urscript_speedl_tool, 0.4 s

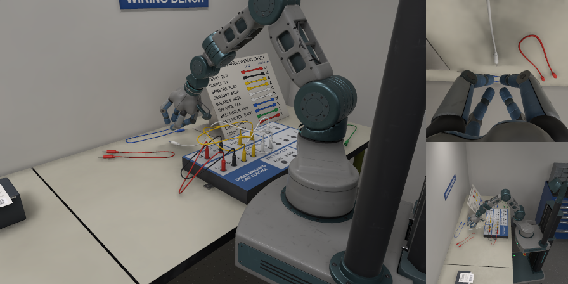R -138 406 1089, -44 82 35, -90 -41 -17, 23, tips 0 -21 157, 21 0 157, 0 21 157, -20 0 157. Base. Camera 1317, 0 41 91, 100 0 0

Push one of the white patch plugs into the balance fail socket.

speedl(in_tool([0.046, -0.054, 0.110, -0.05, 0.03, -0.12]), a=5)
rq_move(219)
set_thumb([0.000, 0.000, 0.000])
set_index([0.000, 0.000, 0.000])
set_middle([0.000, 0.000, 0.000])
set_ring([0.000, 0.000, 0.000])
set_base([0.000, 0.000, 0.000])
